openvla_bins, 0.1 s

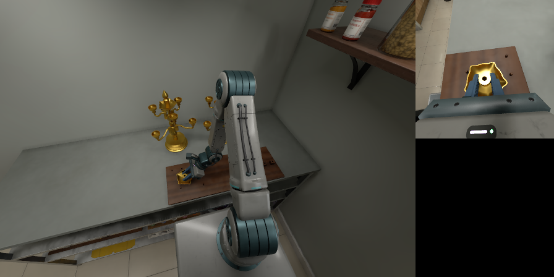R -121 202 815, -67 59 45, -21 -73 66, 25. Base. Camera 783, 0 -66 -75

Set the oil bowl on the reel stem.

131 116 119 128 128 128 1 128 128 128
